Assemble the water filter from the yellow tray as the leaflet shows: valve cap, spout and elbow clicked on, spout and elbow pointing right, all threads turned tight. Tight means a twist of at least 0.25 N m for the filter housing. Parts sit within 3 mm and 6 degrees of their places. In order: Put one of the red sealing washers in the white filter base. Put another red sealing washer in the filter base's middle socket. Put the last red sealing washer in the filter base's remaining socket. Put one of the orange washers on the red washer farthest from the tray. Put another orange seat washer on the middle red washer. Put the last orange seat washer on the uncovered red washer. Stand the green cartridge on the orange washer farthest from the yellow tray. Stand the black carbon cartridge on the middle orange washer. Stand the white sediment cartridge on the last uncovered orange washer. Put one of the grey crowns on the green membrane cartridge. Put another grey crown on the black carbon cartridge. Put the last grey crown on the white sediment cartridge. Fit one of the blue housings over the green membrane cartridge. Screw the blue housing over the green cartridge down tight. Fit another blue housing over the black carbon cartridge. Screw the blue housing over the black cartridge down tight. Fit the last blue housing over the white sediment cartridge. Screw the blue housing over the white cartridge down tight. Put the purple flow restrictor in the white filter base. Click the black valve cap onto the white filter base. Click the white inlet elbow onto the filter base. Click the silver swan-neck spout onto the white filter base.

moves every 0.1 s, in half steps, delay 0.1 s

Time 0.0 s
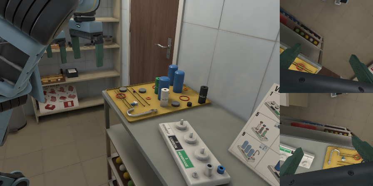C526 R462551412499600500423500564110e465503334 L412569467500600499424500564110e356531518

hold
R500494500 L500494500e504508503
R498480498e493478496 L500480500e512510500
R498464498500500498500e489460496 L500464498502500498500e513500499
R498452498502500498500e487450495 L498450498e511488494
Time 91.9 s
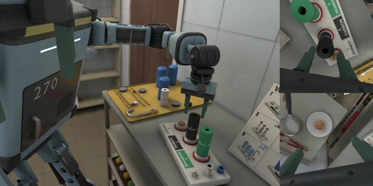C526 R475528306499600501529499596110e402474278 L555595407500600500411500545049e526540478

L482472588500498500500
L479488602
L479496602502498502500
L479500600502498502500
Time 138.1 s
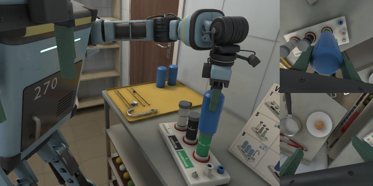C526 R475527306499600501529500596110e402474278 L561574384500600500471500404058e529529453

L500540500
L500558500
L500570500
L500574500
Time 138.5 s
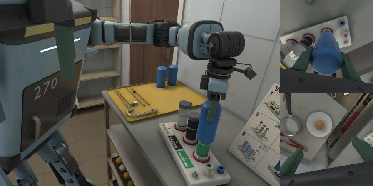C526 R475527306499600501529500596110e402474278 L560584383500600500471500404058e529534454

L500566500
L500550500
L500532500
L500520500
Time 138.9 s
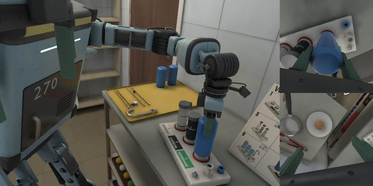C526 R475527306499600501529500596110e402474278 L561597383500600500471500404058e529541454

L500516500
L500508500
hold
hold
L498502502502516500500
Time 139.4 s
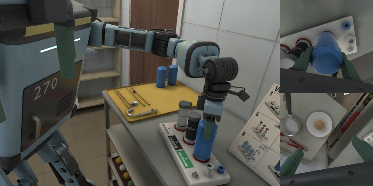C526 R475527306499600501529500596110e402474278 L561600383500600500471500404058e529542454

L500502502502536500500
L500502502502568500500
L500502502502594500500
L500502502502606500500
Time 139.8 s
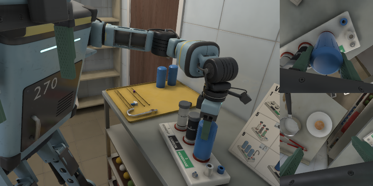C526 R475528306499600501529500596110e402474278 L561600383500600499446500416058e529542454

L500502502502608500500
L500502502504608501500
L500502502504610501500
L500502500502608500500
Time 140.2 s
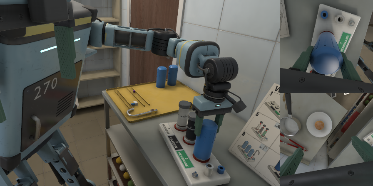C526 R475528306499600501529500596110e402474278 L561600383500600499402500482058e529542454

L500502500502608500500
L500502500502606500500
L500502500502608500500
L500502500502608500500
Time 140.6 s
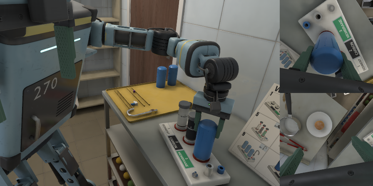C526 R475527306499600501529500596110e402474278 L561600383500600499420501560058e529541454

L500502500502610498500
L500502500502608498500
L500502500502608500500
L500502500502608500500
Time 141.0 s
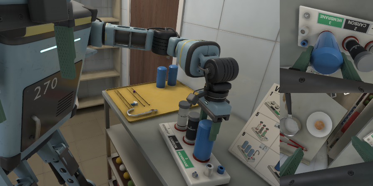C526 R475527306499600501529500596110e402474278 L561600383500600499490501599058e529541454

L500502500502608498500
L500502500502608498500
L500502500502602498510
L500502502502562498509
